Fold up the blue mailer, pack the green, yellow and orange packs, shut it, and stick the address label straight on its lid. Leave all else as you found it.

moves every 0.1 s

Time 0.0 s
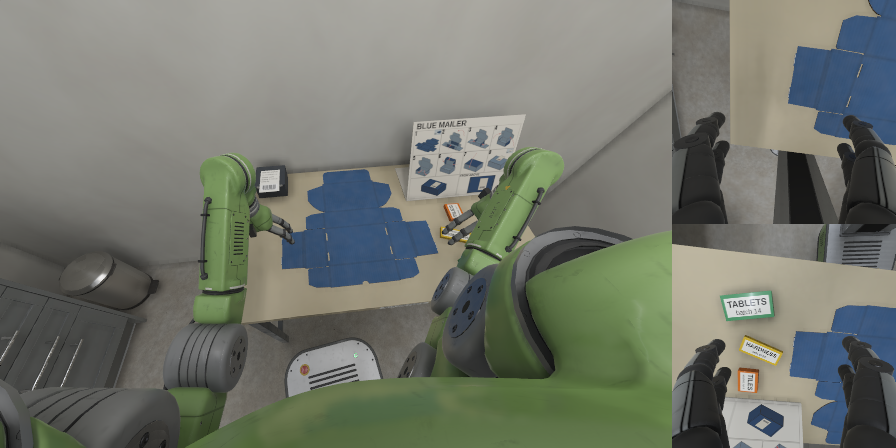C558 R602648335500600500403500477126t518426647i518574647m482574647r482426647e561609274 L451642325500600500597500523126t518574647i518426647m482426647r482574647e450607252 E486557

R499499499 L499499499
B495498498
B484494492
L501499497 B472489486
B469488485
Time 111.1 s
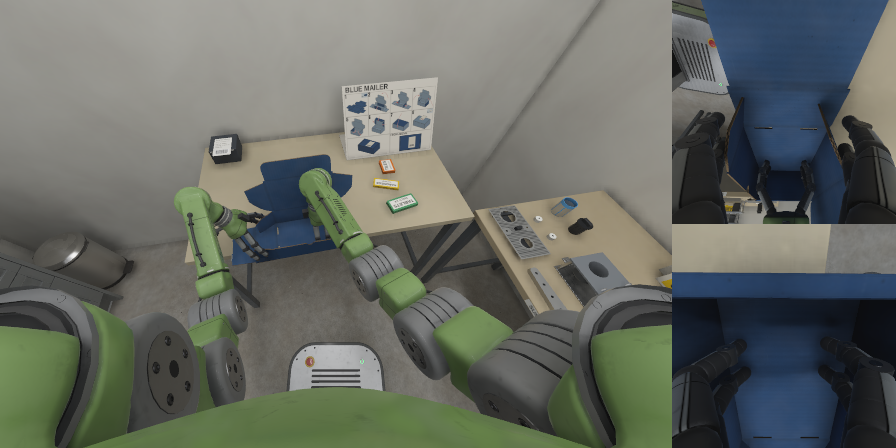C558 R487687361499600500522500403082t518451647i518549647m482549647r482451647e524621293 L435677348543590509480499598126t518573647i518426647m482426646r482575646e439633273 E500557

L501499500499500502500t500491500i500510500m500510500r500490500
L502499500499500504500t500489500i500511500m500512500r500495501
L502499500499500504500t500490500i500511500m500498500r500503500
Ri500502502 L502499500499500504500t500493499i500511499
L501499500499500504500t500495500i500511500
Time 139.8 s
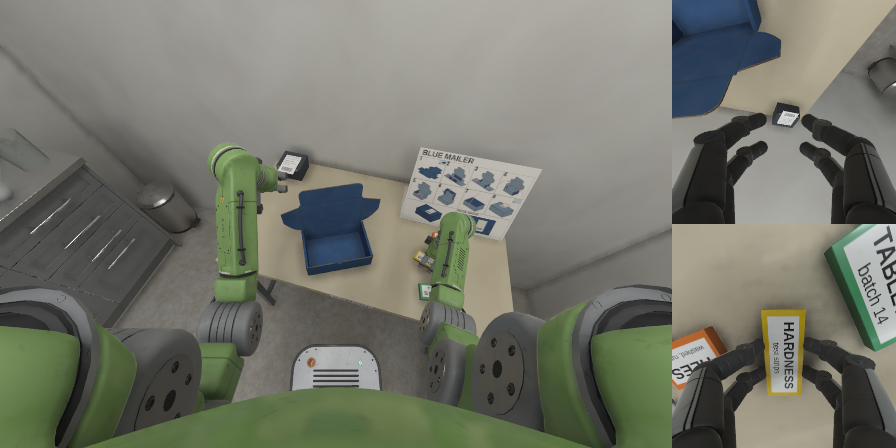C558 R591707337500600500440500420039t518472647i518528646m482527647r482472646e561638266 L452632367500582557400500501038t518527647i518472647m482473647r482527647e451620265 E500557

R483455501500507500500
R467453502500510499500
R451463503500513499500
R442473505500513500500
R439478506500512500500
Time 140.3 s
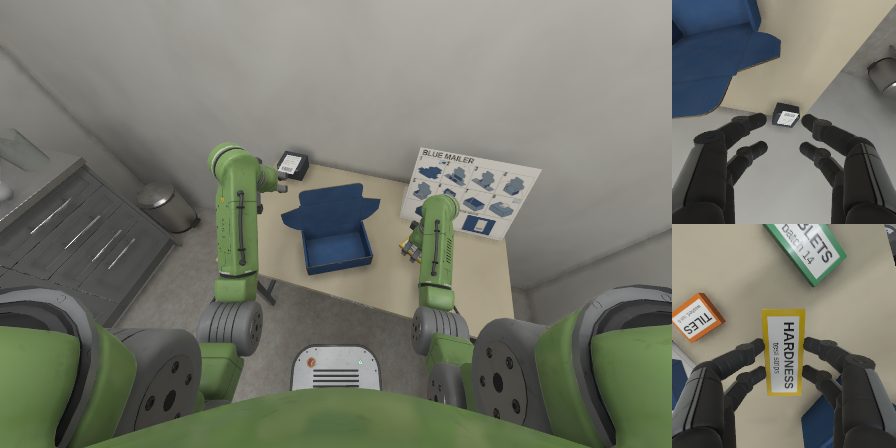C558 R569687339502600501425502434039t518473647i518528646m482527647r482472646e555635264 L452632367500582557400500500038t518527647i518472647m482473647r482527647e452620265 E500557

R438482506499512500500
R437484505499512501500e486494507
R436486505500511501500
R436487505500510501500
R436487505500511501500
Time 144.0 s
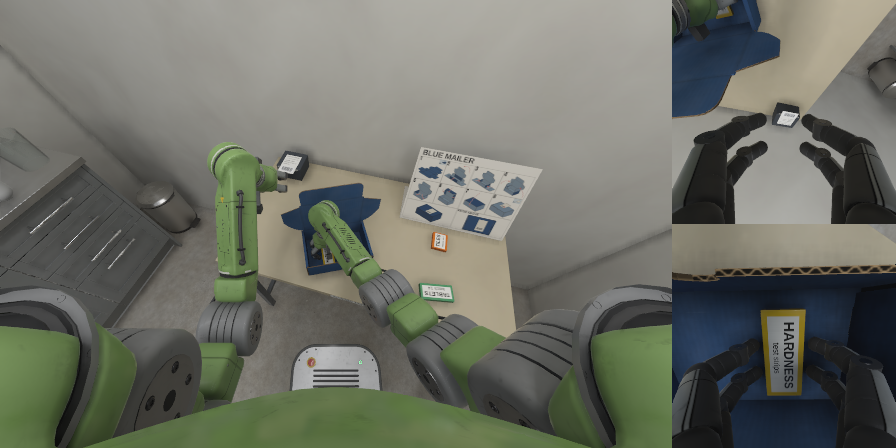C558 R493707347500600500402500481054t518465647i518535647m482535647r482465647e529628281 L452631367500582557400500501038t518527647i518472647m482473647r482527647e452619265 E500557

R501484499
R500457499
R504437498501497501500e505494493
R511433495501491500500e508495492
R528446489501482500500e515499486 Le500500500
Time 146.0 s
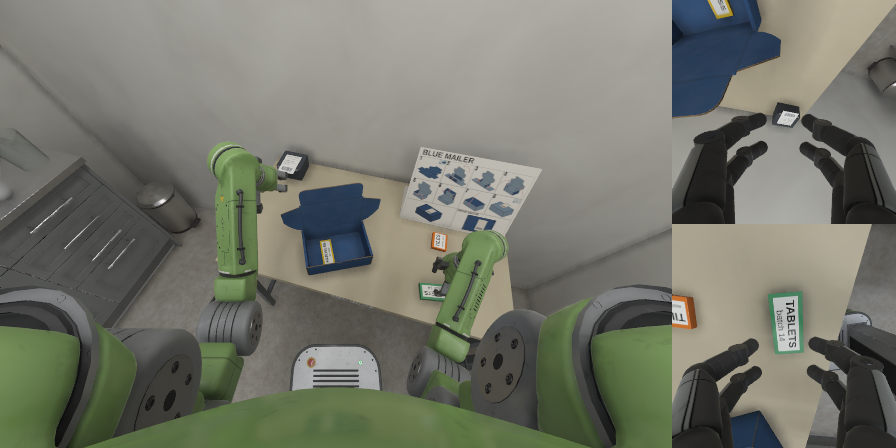C558 R589685308499600501487501401055t518464647i518536647m482535647r482465647e551638243 L452631367500582557400500501038t518527647i518472647m482473647r482527647e452619265 E500557

hold
hold
hold
R500499499
R500502499t500497500i500503500m500503500r500497500
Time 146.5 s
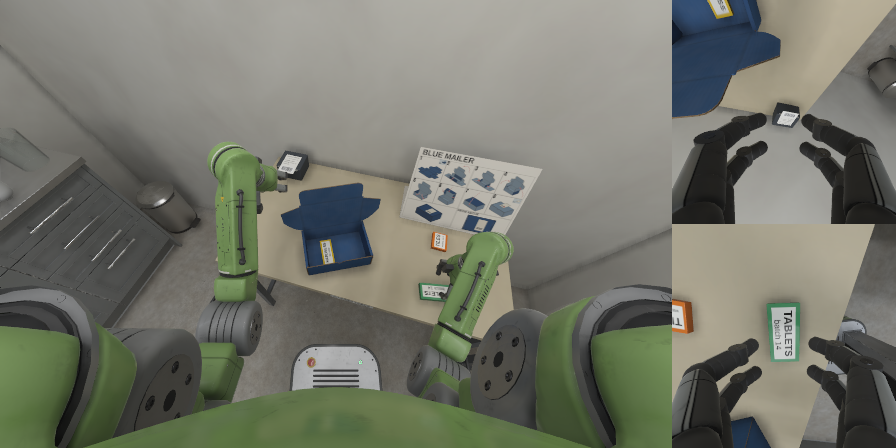C558 R591685307500600500490500400055t518464647i518536647m482535647r482465647e551638243 L452631367500582557400500501038t518527647i518472647m482473647r482527647e452619265 E500557

R501517498t500493500i500507500m500507500r500493500
R500534497
R500543497
R500541499
R500533499
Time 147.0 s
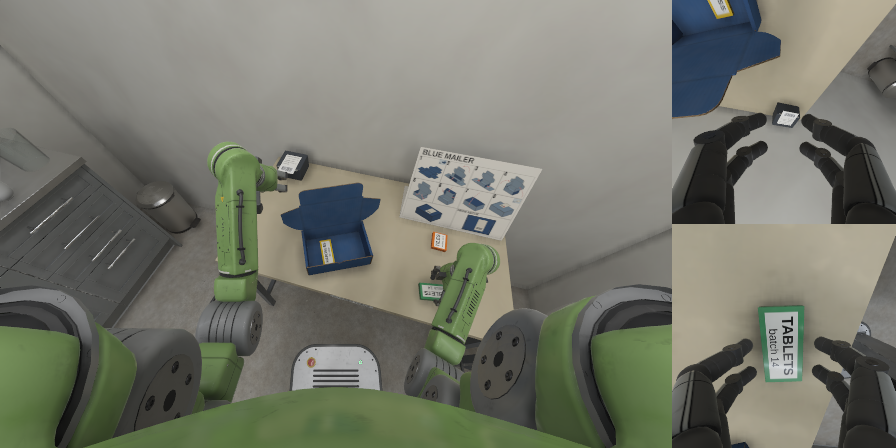C558 R591701307500600500490499400068t518458647i518542647m482542647r482458647e550642242 L452631367500582557400500501038t518527647i518472647m482473647r482527647e452619265 E500557

R499523499
R500511499
R500503499
hold
hold
hold
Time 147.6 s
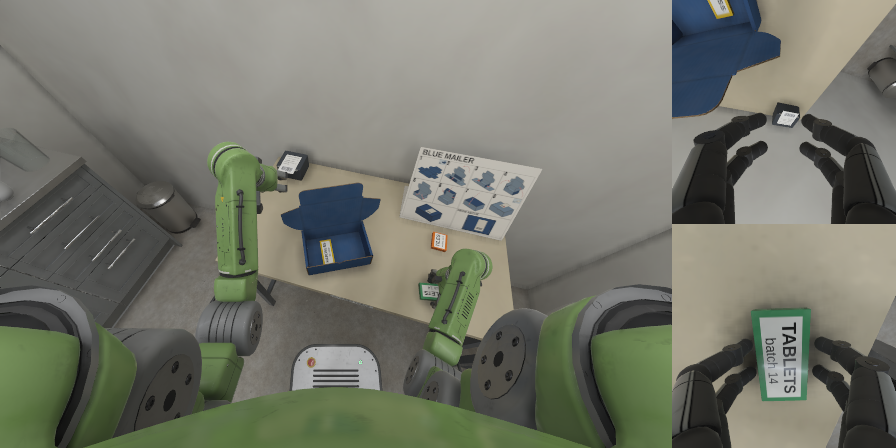C558 R591707307500600500490500400068t518458647i518542647m482542647r482458647e550642242 L452631367500582557400500501038t518527647i518472647m482473647r482527647e452619265 E500557

R499500499
hold
R499499499
R499499499
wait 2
Rt500503500i500497500m500497500r500503500
Rt500505500i500495500m500495500r500505500
Rt500505500
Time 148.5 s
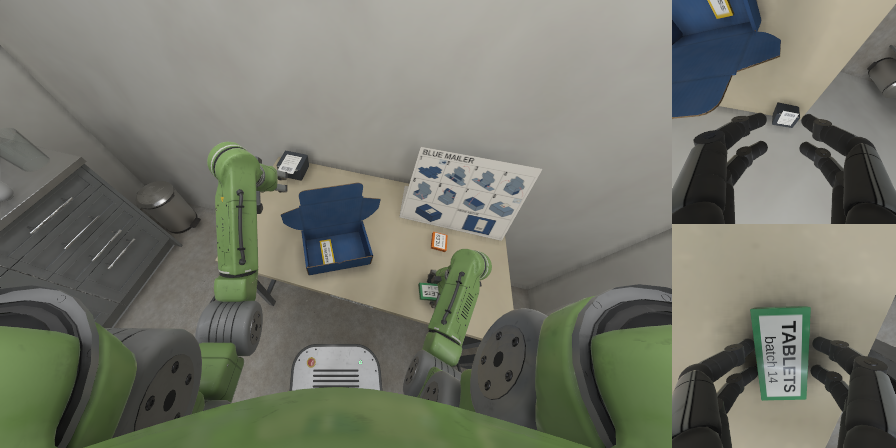C558 R591707307500600500490500400064t518460647i518540647m482540647r482460647e550642241 L452631367500582557400500501038t518527647i518472647m482473647r482527647e452619265 E500557

Rt500505500i500495500m500495500r500505500
Rt500505500i500495500m500495500r500505500
Rt500505500i500495500m500495500r500505500
Rt500501500i500499500m500499500r500501500
Rt500504499i500494499m500493499r500506499
Rt500508498i500487498m500487497r500512498
Rt500511498i500483497m500483497r500516497
R499495500t500511498m500484497
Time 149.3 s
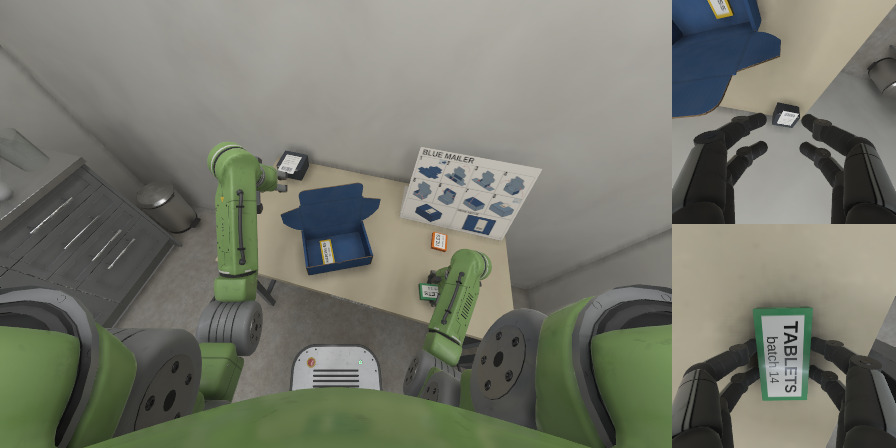C558 R591707307500600500490500400053t518466646i518534646m482534647r482465647e550642241 L452631367500582557400500501038t518527647i518472647m482473647r482527647e452619265 E500557

R493475503501506500500i500485497
R484454508501512500500
R468453517501519501500
R455463524501524502500e503494507
R446474528501524502500e504496511
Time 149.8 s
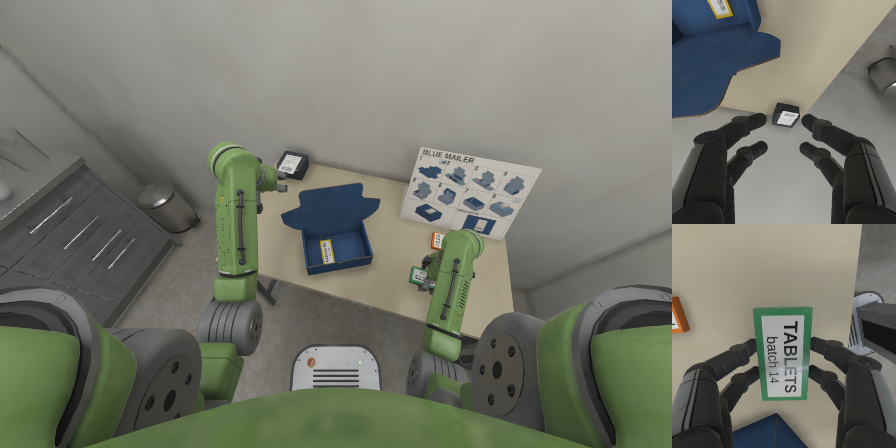C558 R579690313500600502466502406052t518466646i518534646m482534647r482465647e550639242 L452631367500582557400500500038t518527647i518472647m482473647r482527647e452619265 E500557

R443480530500523501500
R442484531500521501500
R442485531500521502500
R442486531501520502500
R441486531500520501500
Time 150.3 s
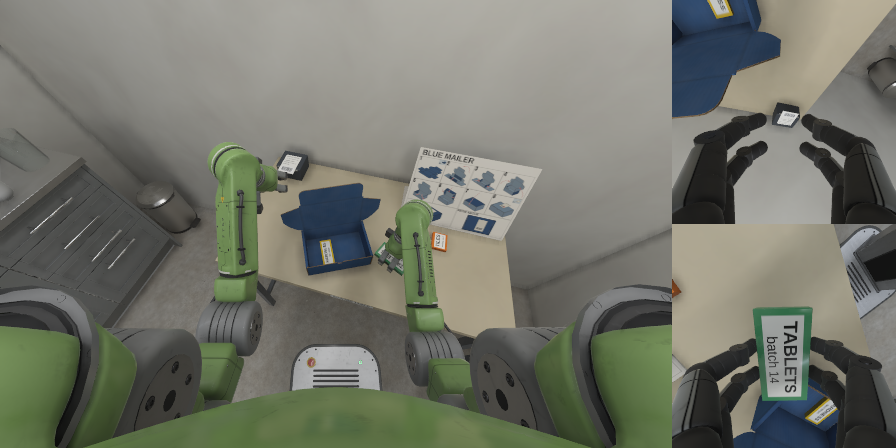C558 R547682331500600502431501428052t518466646i518534646m482534647r482465647e550636252 L452632367500582557400500500038t518527647i518472647m482473647r482527647e452619265 E500557

R441486531500521501500
R441487531500523501500
R440491531500526501500
R442498530500527501500
R453518524500526501500
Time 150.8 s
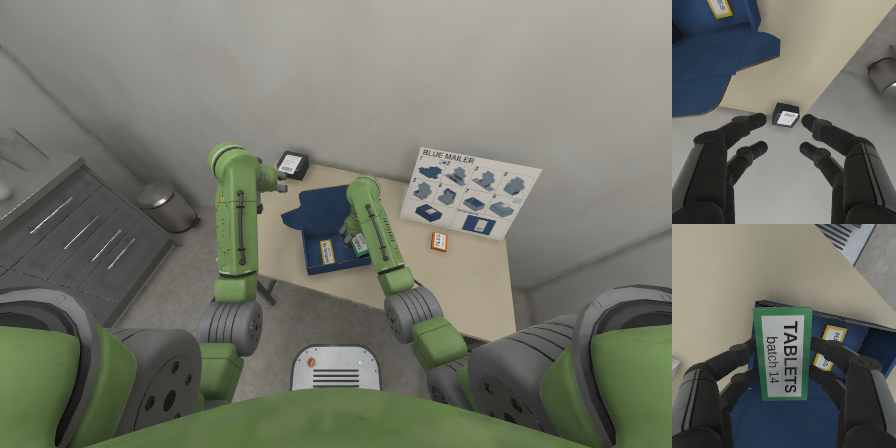C558 R518679347500600501407501464052t518466646i518534646m482534647r482465647e541628272 L452632367500582557400500500038t518527647i518472647m482473647r482527647e452619265 E500557

R467538516500523500500
R483554508500515500500
R494558502
R500548499
R501531499
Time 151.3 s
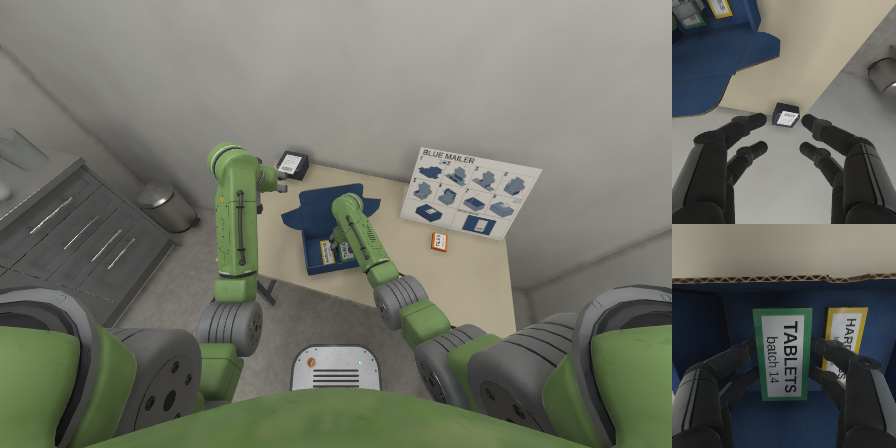C558 R511703350501600499402501481052t518466646i518534646m482534647r482465647e537630278 L452632367500582557400500500038t518527647i518472647m482473647r482527647e452619264 E500557

R501514499
hold
hold
R501499500
R501500500t500508499i500489498m500489498r500512498
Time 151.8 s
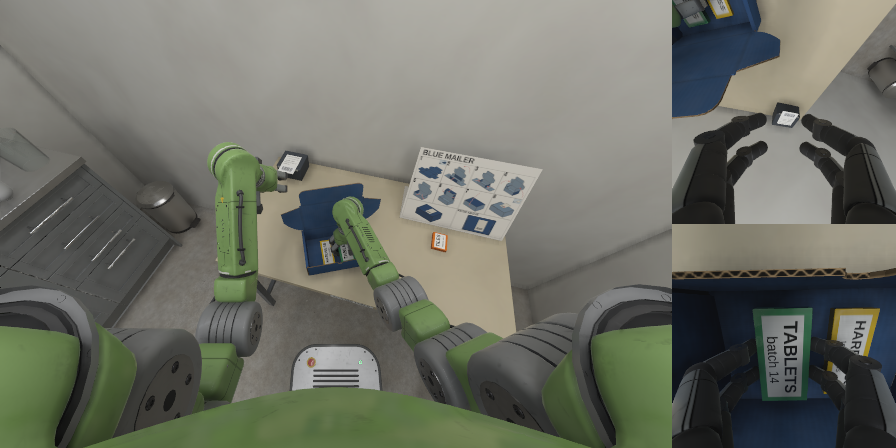C558 R511706351501600500402501481052t518466646i518534646m482534647r482465647e537631278 L452632367500582557400500501038t518527647i518472647m482473647r482527647e452619264 E500557

Rt500503500i500496500m500496500r500504500
Rt500499500i500501500m500501500r500499500
Rt500499500i500501500m500501500r500499500
Rt500498500i500502500m500502500r500498500
Rt500498500i500502500m500502500r500498500
Rt500495500i500506500m500506500r500495500
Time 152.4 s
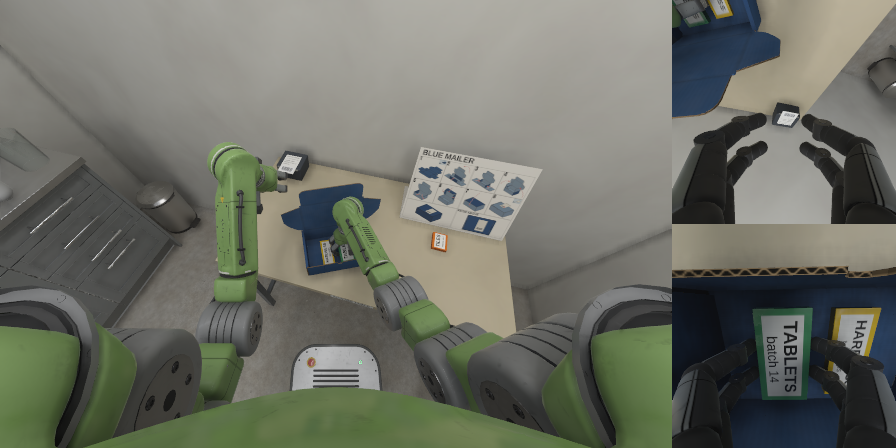C558 R511707351501600500402501481058t518463647i518537647m482537647r482463647e537631279 L452632367500582557400500501038t518527647i518472647m482473647r482527647e452619264 E500557

Rt500495500
hold
hold
R500495499
R500473499
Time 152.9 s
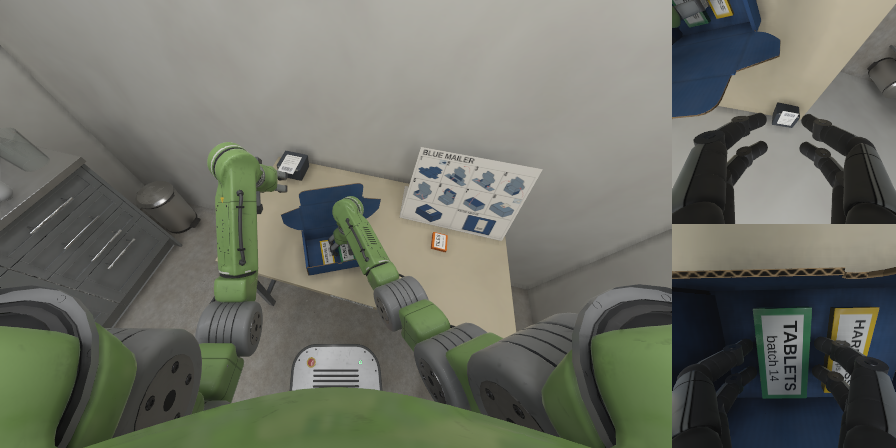C558 R511705350501600500402501481068t518458647i518542647m482542647r482459647e537631278 L452632367500582557400500501038t518527647i518472647m482473647r482527647e452619264 E500557

R501449499
R505437499500501501500
R513439499500503500500e504489501
R531453502501506500500e511494499
R550470504502509500500
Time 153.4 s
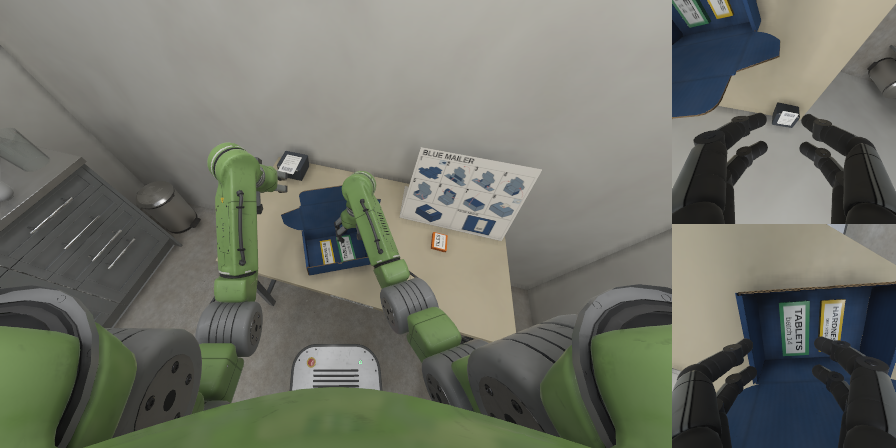C558 R520678351500600503401500487068t518458647i518542647m482542647r482459647e540627277 L452632367500582557400500501038t518527647i518472647m482473647r482527647e452620265 E500557

R562487504502511500500
R566496505502510500500
R566502505502509500500
R565504504502509499500
R564506504502509499500
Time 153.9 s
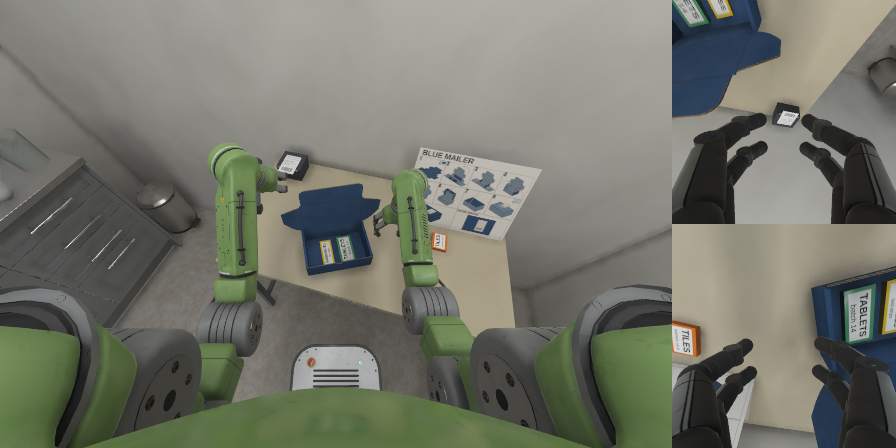C558 R553677354500600506400500505068t518458647i518542647m482542647r482459647e550628274 L452632367500582557400500501038t518527647i518472647m482473647r482527647e452619264 E500557

R564507505503509499500
R564508505503509499500
R564509504503509499500
R564508504503509499500
R564508504503509498500
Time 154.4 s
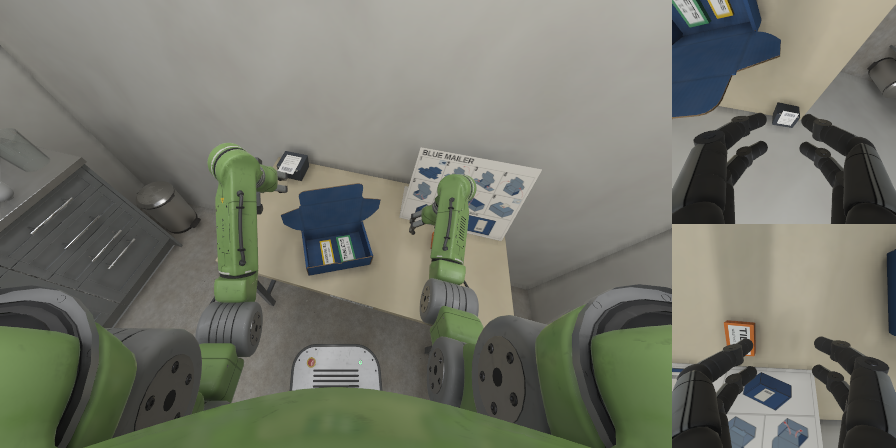C558 R583681357501599510402499519068t518458647i518542647m482542647r482459647e561629277 L452632367500582557400500501038t518527647i518472647m482473647r482527647e452619264 E500557

R563508505503509498500
R559507505503509498500
R538503503502506499500
R514500500
hold
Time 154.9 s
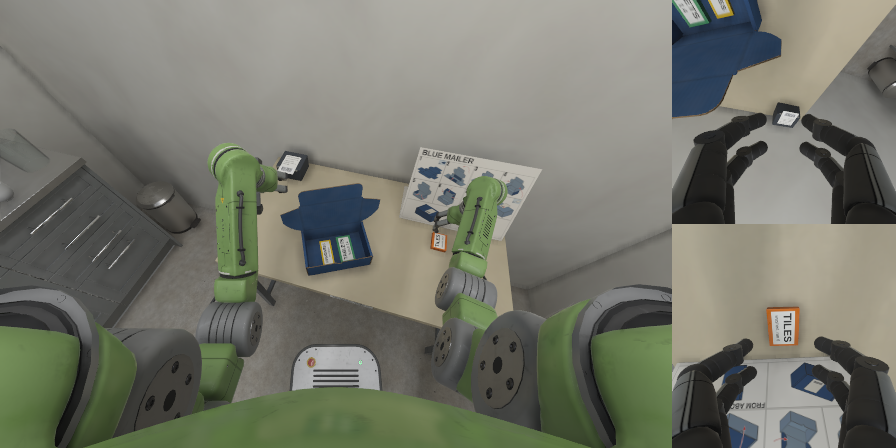C558 R606685358503599513405499530068t518458647i518542647m482542647r482458647e570626281 L452632367500582557400500501038t518527647i518472647m482473647r482527647e451619264 E500557

hold
R498499499501500499500
hold
R500509500m500501500r500499500
R500525500
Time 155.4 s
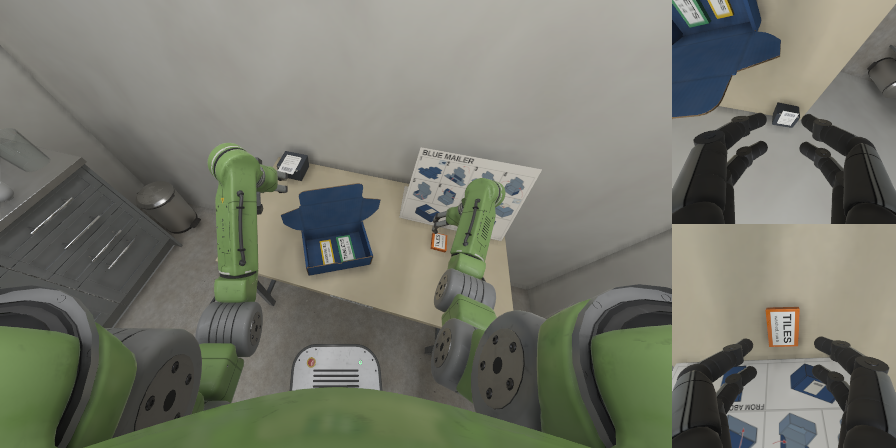C558 R607687359504599514405500530068t518458647i518542647m482542647r482458647e570627281 L452632367500582557400500501038t518527647i518472647m482473647r482527647e452619264 E500557

R499539499
R499543499
R499538499
R499529499
R499517499
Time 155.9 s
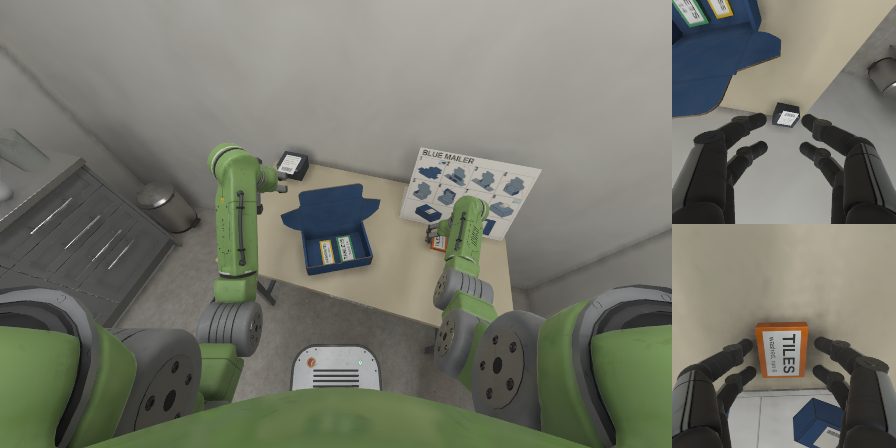C558 R606705358504599513405500530068t518458647i518542647m482542647r482458647e570629282 L452632367500582557400500501038t518527647i518472647m482473647r482527647e451619264 E500557

R500506499
hold
hold
hold
R499499499t500505500i500495500m500495500r500505500
hold
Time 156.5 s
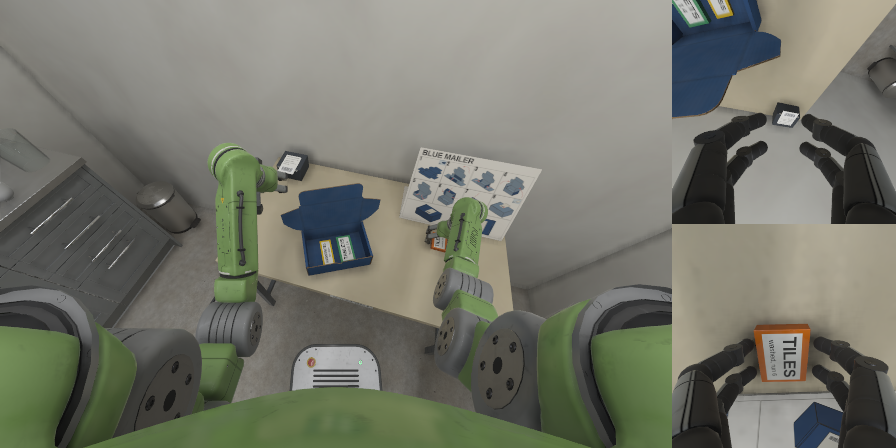C558 R607707359504599514405500530066t518459647i518541647m482542647r482458647e570629282 L452632367500582557400500501038t518527647i518472647m482473647r482527647e451619264 E500557

Rt500505500i500495500m500495500r500505500
Rt500505500i500495500m500495500r500505500
Rt500505500i500495500m500495500r500505500
Rt500505500i500495500m500495500r500505500
Rt500502499i500497499m500497499r500503499
Rt500506498i500491498m500491498r500508498
Rt500510498i500485497m500485497r500514497
Rt500512498i500483497m500484497r500516497
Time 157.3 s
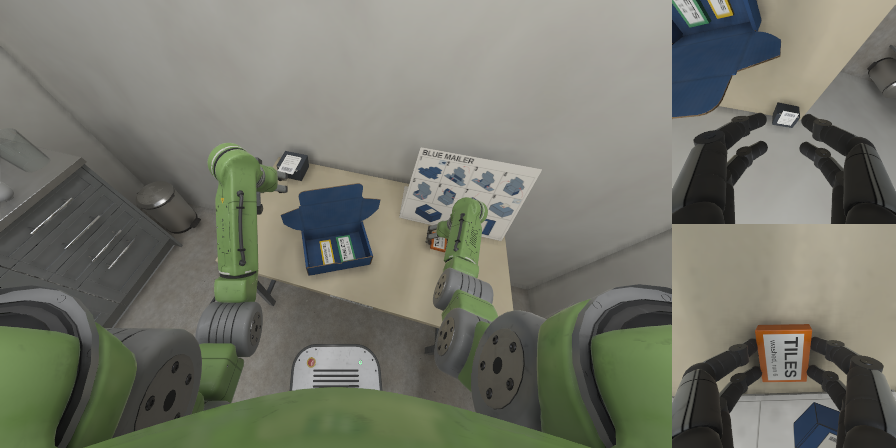C558 R607707359504599514405500530054t518465646i518535646m482535646r482465646e570629282 L452632367500582557400500501038t518527647i518472647m482473647r482527647e451619264 E500557

R495486499500499500500i500484497
R487462498500497500500e492503492
R473450497500495499500e485505488
R456455495500492499500
R443466494500491499500
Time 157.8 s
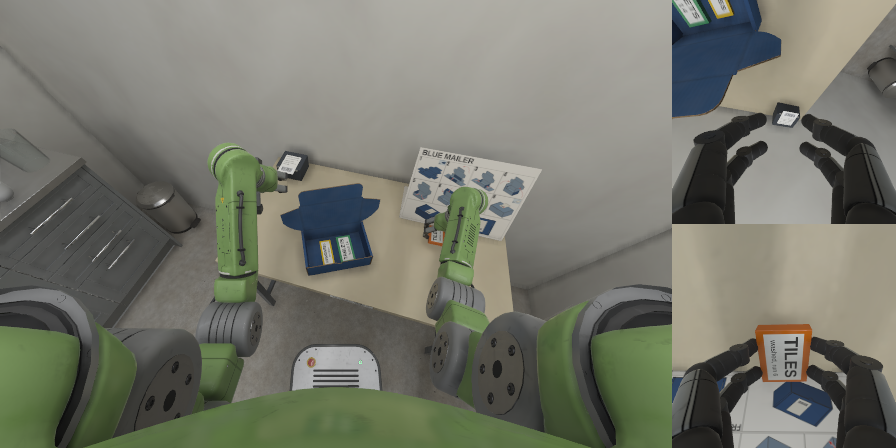C558 R596691358504599515403501523053t518466646i518535646m482534646r482466646e564631277 L452632367500582557400500500038t518527647i518472647m482473647r482527647e451619264 E500557

R437474494500491500500
R435480495500491500500
R434483495500491500500
R434485494499491501500
R434485493499491501500
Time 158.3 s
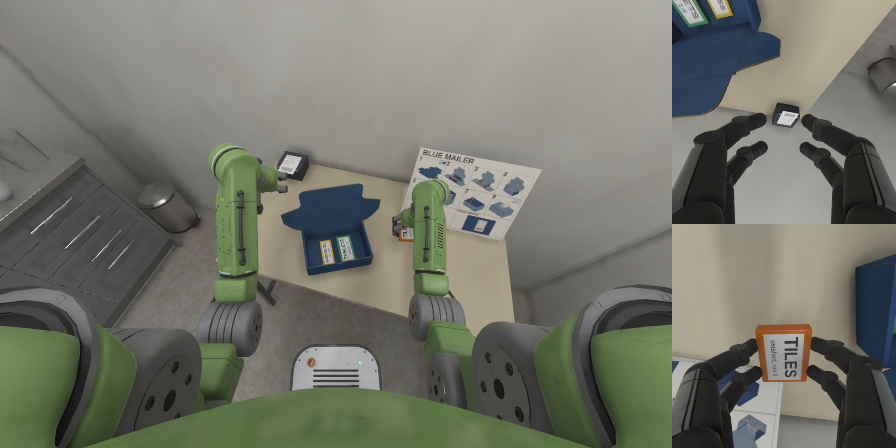C558 R567681356504599516400502510053t518466646i518535646m482534646r482466646e553632270 L452632367500582557400500500038t518527647i518472647m482473647r482527647e452619264 E500557

R433486493499492501500
R432487494500492501500
R433491494500491501500
R433495493499490501500
R436505493499490501500
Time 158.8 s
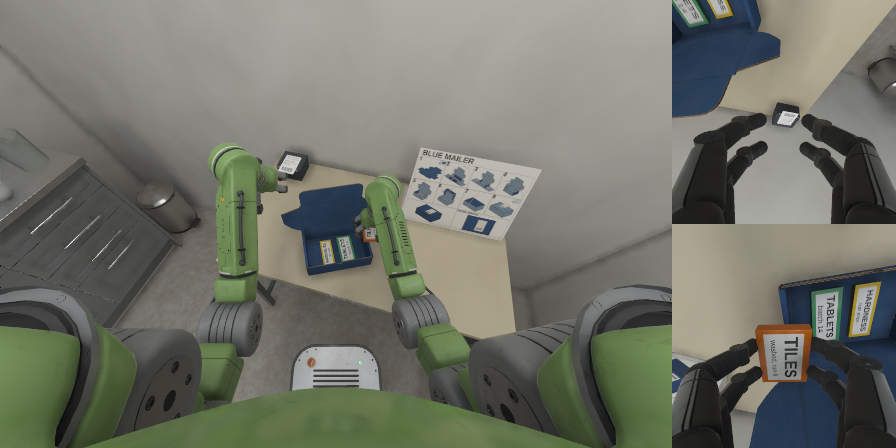C558 R529676353501599515400502492053t518466646i518535646m482534646r482466646e544630270 L452632367500582557400500500038t518527647i518472647m482473647r482527647e452619265 E500557

R443520494499490502500
R458538495499492502500
R478553498
R493554499
R500541499501499501500
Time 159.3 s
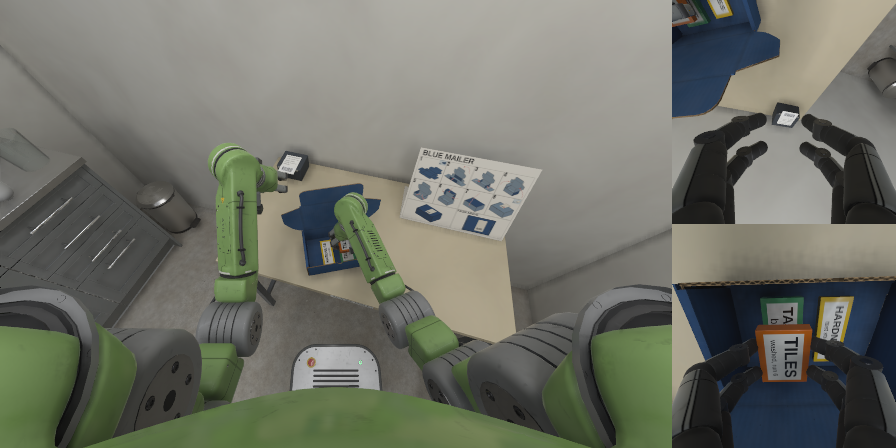C558 R511693351498599513402501482053t518466646i518535646m482534646r482466646e540633271 L452632367500582557400500500038t518527647i518472647m482473647r482527647e452619264 E500557

R501522499
R501509498
hold
hold
hold
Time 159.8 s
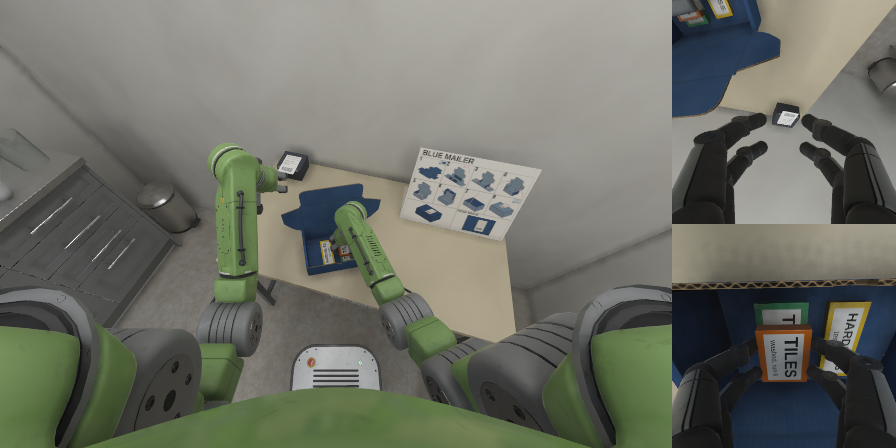C558 R511702351497599514402500481053t518466646i518535646m482534646r482466646e540634270 L452632367500582557400500500038t518527647i518472647m482473647r482527647e452619264 E500557

Rt500505499i500492499m500492499r500508499
Rt500501500i500499500m500499500r500501500
Rt500499500i500501500m500501500r500499500
Rt500498500i500502500m500502500r500498500
Rt500498500i500502500m500502500r500498500
Rt500497500i500502500m500503500r500497500
Rt500495500i500505500m500505500r500495500
Ri500504500
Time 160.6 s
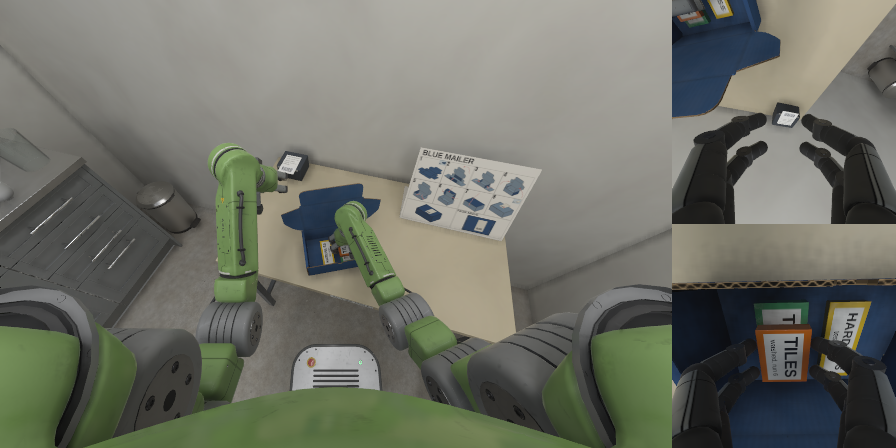C558 R511702351497599514402500481062t518461647i518539647m482539647r482461647e540635270 L452632367500582557400500501038t518527647i518472647m482473647r482527647e452619264 E500557

hold
hold
R501487499
R501464499
R501446499e499493502
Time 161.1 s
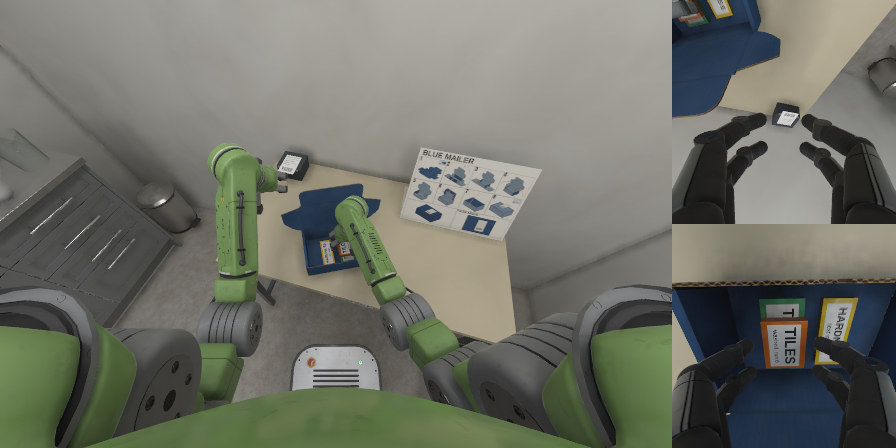C558 R511695351497599514402500481067t518459647i518541647m482541647r482459647e540634270 L452632367500582557400500501038t518527647i518472647m482473647r482527647e452619264 E500557

R502441496e499493504
R506443492e500490501 Le500501501
R511445485
R511457485
R507479491
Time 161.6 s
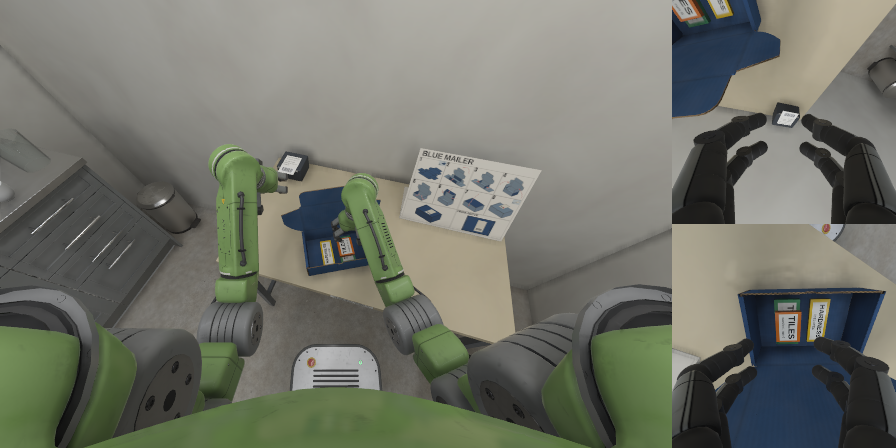C558 R514669346497599515402500481067t518459647i518541647m482541647r482459647e541630268 L452633367500582557400500501038t518527647i518472647m482473647r482527647e452620265 E500557

R502494497
hold
hold
B498497503
B490488512
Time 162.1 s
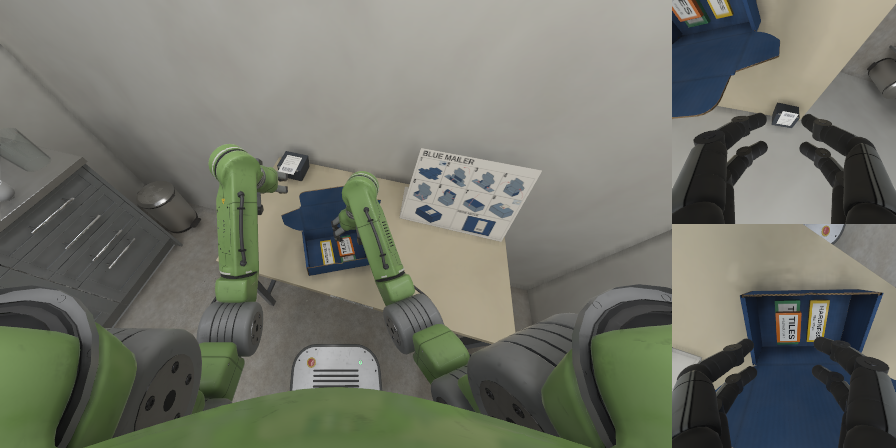C559 R515667346497599514402500481067t518459647i518541647m482541647r482459647e541629267 L453633367500582557400500501038t518527647i518472647m482473647r482527647e452620264 E500557

B480476524
B471465535
B465459541
B463457543
B466460539
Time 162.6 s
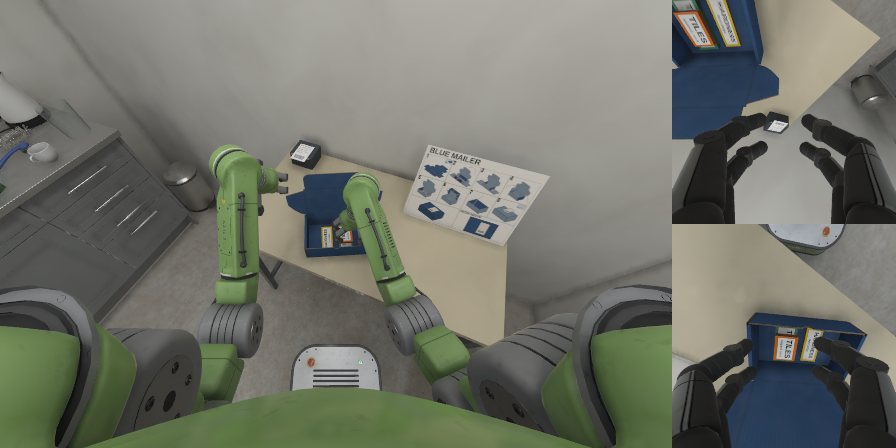C558 R515667346497599514402500481067t518459647i518541647m482541647r482459647e539629270 L453632367500582558400500501038t518527647i518472647m482473647r482527647e450621268 E500557

B474467532
B483479521
B493492510
hold
hold
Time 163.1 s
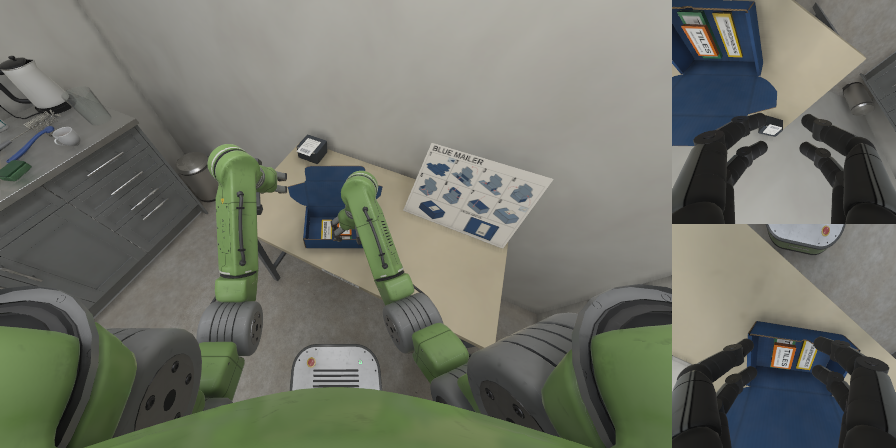C558 R513667347497599514402500481067t518459647i518541647m482541647r482459647e539629269 L451632368500582557400500500038t518527647i518472647m482473647r482527647e450621265 E500557

hold
hold
hold
hold
hold
